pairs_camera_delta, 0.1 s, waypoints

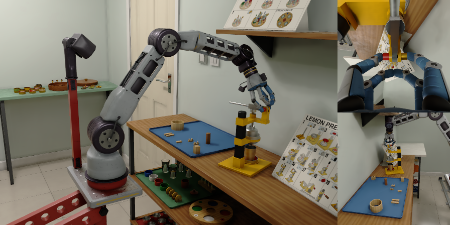R 426 -26 1414, 41 90 -16, 68 -18 71, 46, tips 18 -29 146, 18 33 147, -18 5 136, -18 -6 136. Base. Camera 1449, 1 -96 -26

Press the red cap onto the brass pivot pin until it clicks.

position x=-1 y=+0 z=+0 rotation rx=+0.1 ry=-0.1 rz=+0.1 grip=+2 thumb thumb_x=+0 thumb_y=-1 thumb_z=+0 index index_x=+0 index_y=+1 index_z=+0 middle middle_x=+0 middle_y=+8 middle_z=+0 ring ring_x=+0 ring_y=-8 ring_z=+0 | base forward=+0 left=+0 turn_left=+0.0
